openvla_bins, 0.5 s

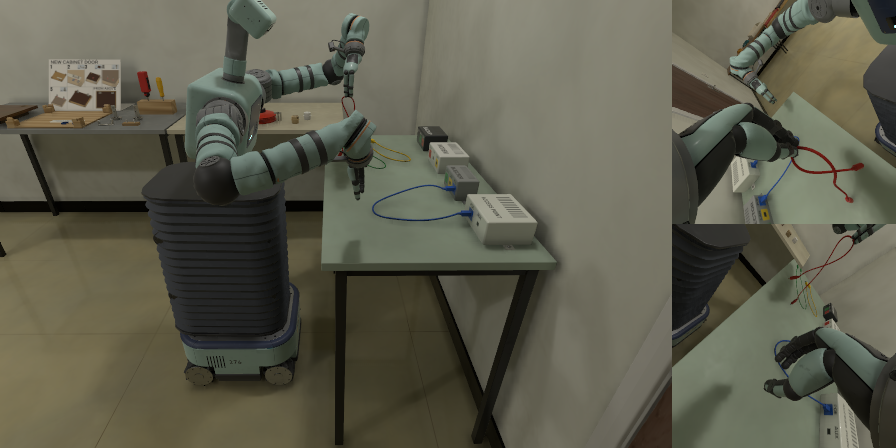R 56 -80 950, 10 87 48, 14 -49 86, 26, tips 13 20 105, 20 59 105, 6 59 105. L 41 -412 1202, 0 86 51, 7 -50 86, 0, tips 13 -35 105, 20 -43 106, 5 -43 105. Base. Camera 1343, 0 -87 -50

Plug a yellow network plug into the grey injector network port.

128 128 128 128 128 128 85 128 128 128 128 128 128 128 128 128 128 113 112 127 117 121 1 128 128 128 128 128 128 128 128 128 128 128 128
